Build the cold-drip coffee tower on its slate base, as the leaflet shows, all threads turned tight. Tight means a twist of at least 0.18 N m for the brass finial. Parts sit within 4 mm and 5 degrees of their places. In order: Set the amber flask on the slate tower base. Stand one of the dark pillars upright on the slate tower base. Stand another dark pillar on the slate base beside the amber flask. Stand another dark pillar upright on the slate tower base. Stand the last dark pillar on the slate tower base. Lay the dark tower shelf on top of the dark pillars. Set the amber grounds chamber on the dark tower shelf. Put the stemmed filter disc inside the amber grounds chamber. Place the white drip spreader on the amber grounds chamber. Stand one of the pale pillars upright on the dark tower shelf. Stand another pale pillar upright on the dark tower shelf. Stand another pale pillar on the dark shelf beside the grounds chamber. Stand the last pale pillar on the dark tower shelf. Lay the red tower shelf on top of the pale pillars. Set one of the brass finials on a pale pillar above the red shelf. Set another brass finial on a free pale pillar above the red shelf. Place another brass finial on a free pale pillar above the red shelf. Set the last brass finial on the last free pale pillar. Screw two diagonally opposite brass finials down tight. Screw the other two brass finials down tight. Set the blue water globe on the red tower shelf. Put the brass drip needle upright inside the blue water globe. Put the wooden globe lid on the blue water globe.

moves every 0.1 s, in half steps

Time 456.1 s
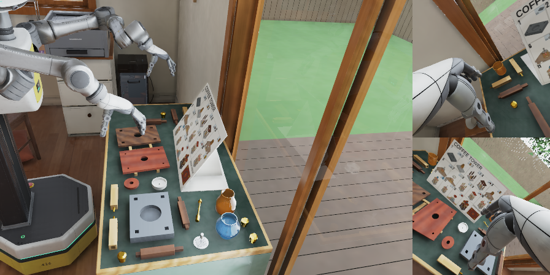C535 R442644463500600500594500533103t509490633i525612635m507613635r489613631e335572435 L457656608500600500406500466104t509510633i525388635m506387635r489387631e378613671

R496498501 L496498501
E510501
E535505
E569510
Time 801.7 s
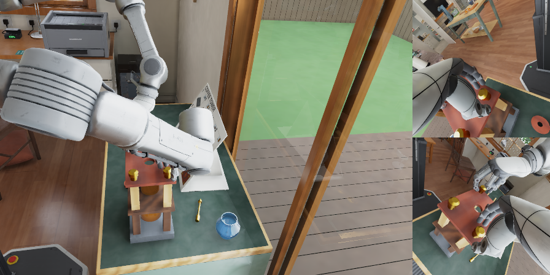C535 R484644416500600500450500587050t513518634i526583636m507585635r489545568e450550342 L454644447500600500537500593050t513482634i525416635m507417635r489455567e425543526

Rt498490500i500510500m499510500 Lt498510500i500490500m500490500
Rt498490500i500511500m500510500r500499502 Lt499508500i500492500m500491500
Rt498489500i500511500m500511500 Lr500500501
Rt498489500i500511500m500511501
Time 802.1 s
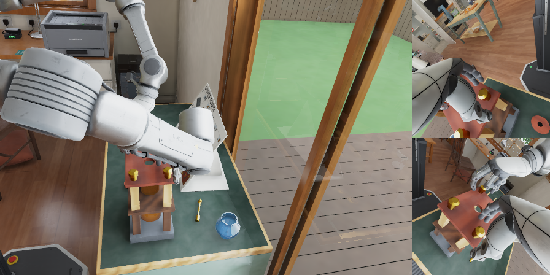C535 R484644416500600500450500587076t511505634i526597636m507598635r489543571e450550342 L454644447500600500537500593071t512493634i525406635m507405635r489456571e425543526

Rt498490500i500510500m500510501
Rm500506500
hold
hold
hold
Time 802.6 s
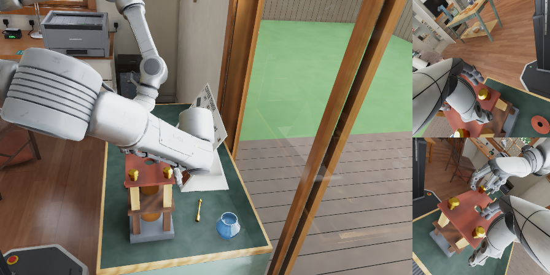C535 R484644416500600500450500587096t509495634i526607636m507608635r489543572e450550342 L454644447500600500537500593072t511493634i525405635m507405635r489456571e425543526

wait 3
R496490501 L496490501
R496470501 L496468501
R491444494507502497500 L491446514493496496500
R478424477526510493500 L475438548472490488500
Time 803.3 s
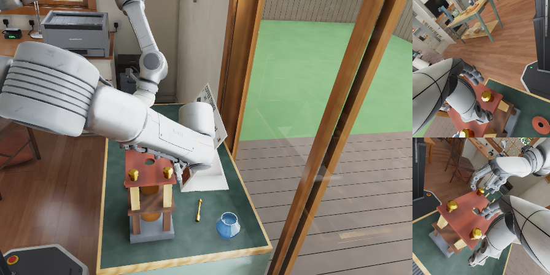C535 R484638416501600501451499587096t509495634i526607636m507608635r489543572e449546339 L454638448501600498536501593072t511493634i525405635m507405635r489456571e424539528

R466428456545518489500 L463444580453482480500
R471460433556528485500 L454458599444470476500
R485498415557536483500 L459474604446460476500
R502530413552544485500 L479502600452452477500
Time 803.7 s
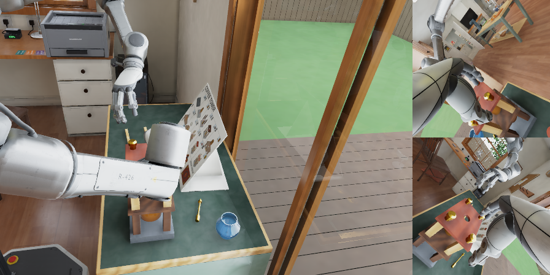C535 R480629405514593534466472590096t509495634i526607636m507608635r489543572e430553310 L447629464520592466520530593072t511493634i525405635m507405635r489456571e397553566

R513546421546548487500e406590414 L497526589459448481500e341640593
R517554430535552491500e413584437 L512544576470444487500e366632555
R515552440526554493500e415588447 L519552563479442491500e382634526
R512552445519558498500e409600456 L523558554488440499500
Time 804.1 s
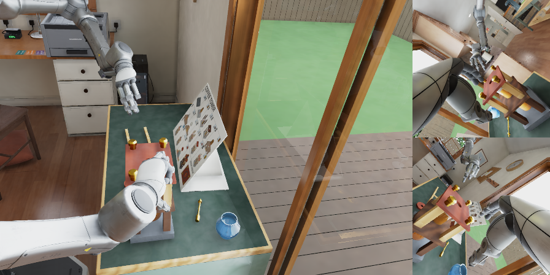C535 R484638391535580548495450587096t509495634i526607636m507608635r489543572e411570295 L450635480544580459489550586072t511493634i525405635m507405635r489456571e368580580

R509550447514560503500 L528562549496438507500
R510550445507562508500 L533564546503438515500
R509554439499564514500 L541572548509438526500
R511558429493566525500 L550580552512442539500
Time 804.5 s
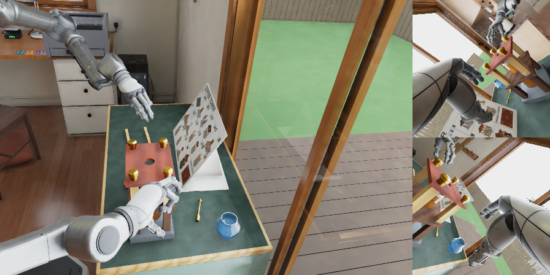C535 R487648380548580535533447578096t509495634i526607636m507608635r489543572e390595290 L457648491547586480449545573072t511493634i525405635m507405635r489456571e357600576

R511562419489564534500 L557590557514450550500
R510564414485558544500e463572529 L558596564515462556500
R507570409483546552500 L548590561511476553500
R504572407482536554500 L537574555507488542500
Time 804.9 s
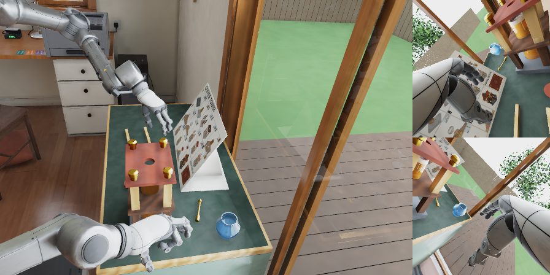C535 R488662361530595510574470561096t509495634i526607636m507608635r489543572e382609294 L467668503515599497419514557072t511493634i525405635m507405635r489456571e375594572

R499564410486524546500 L521554543504494529500
R492550423490514537500 L510534531503496517500
R490536443495506525500 L501514515
R491522463497502516500 L497502505502500502500
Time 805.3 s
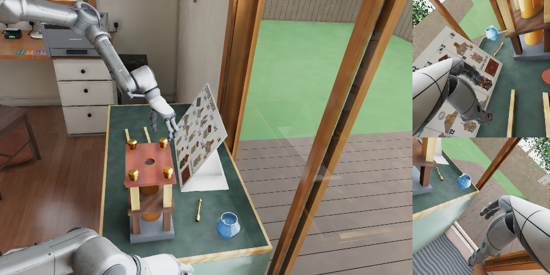C535 R487674345503600501585497553096t509495634i526607636m507608635r489543572e389599292 L470677510500600499416501555072t511493634i525405635m507405635r489456571e384588570

R496510483
hold
hold
hold
hold
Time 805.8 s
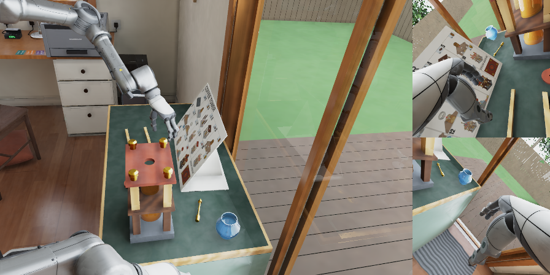C535 R487676342500600500585499552096t509495634i526607636m507608635r489543572e390598292 L470677510500600500417500555072t511493634i525405635m507405635r489456571e384587570

hold
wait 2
B500499501
B500496507
R498498502 B500490518
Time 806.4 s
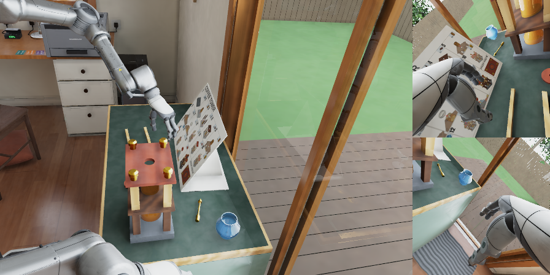C535 R488675344500600500584499554096t509495634i526607636m507608635r489543572e391598291 L469677511500600500416500554072t511493634i525405635m507405635r489456571e383587569

B500483532
B500475544
B501469554
B502464563
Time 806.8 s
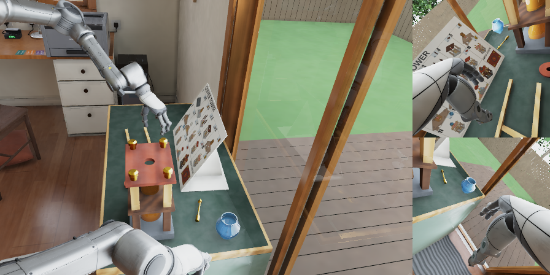C535 R501675356501600500576499564096t509495634i526607636m507608635r489543572e409598291 L459677519500600500409500542072t511493634i525405635m507405635r489456571e369587566

B502461571
B502458576
B502456579
B503456580
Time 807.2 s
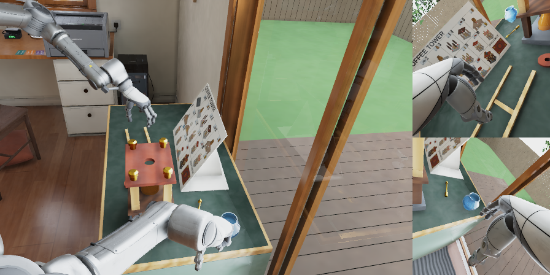C535 R518676379500600500560500580096t509495634i526607636m507608635r489543572e442598295 L442677529500600500402500521072t511493634i525405635m507405635r489456571e343587555

B503457579
B502458576
B501461570
B501465563
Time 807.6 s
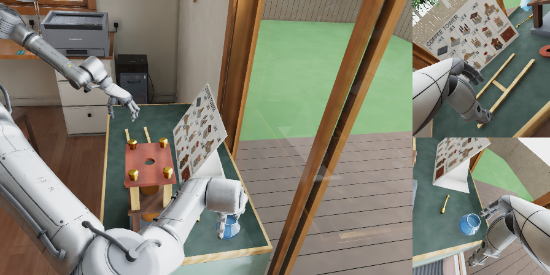C535 R530676405500600500542500591096t509495634i526607636m507608635r489543572e474598307 L423677535500600500400500500072t511493634i525405635m507405635r489456571e320587539

B501471553
R496496501 B501477542
B501484530
L496500501 B500491517
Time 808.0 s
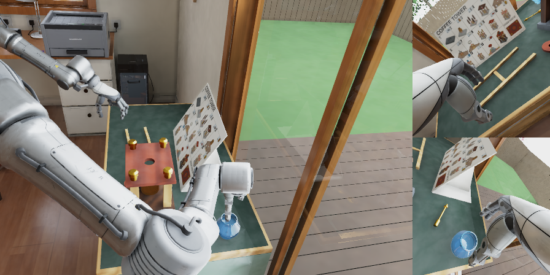C535 R533676419500600500531500595096t509495634i526607636m507608635r489543572e491598318 L413677537500600500401500489072t511493634i525405635m507405635r489456571e309587528

hold
hold
hold
hold
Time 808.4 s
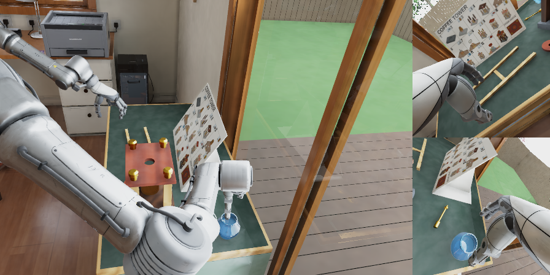C535 R533675420500600500531499595096t509495634i526607636m507608635r489543572e492598318 L412677537500600500401500488072t511493634i525405635m507405635r489456571e308587527

hold
hold
hold
hold
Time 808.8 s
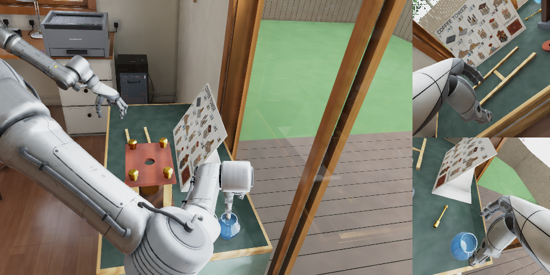C535 R533676420500600501531499595096t509495634i526607636m507608635r489543572e492598318 L412677537500600500401500488072t511493634i525405635m507405635r489456571e308587527

hold
R499514496 L507504477500502500500
R499534493 L522510450500506500500
R500550490 L539518419500510500500
